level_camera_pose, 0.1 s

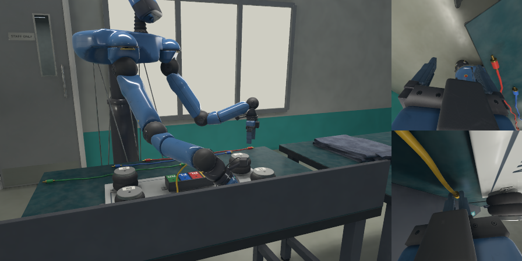R 183 463 838, 71 70 -1, -5 7 100, 13. L 337 465 1635, 0 100 0, -40 0 -92, 94. Base. Camera 499, 0 24 97, 100 1 0
R546616459571570499495507600013 L584616659500600500460500408094 B500500500

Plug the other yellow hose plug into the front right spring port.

R547611461564577498486515598000
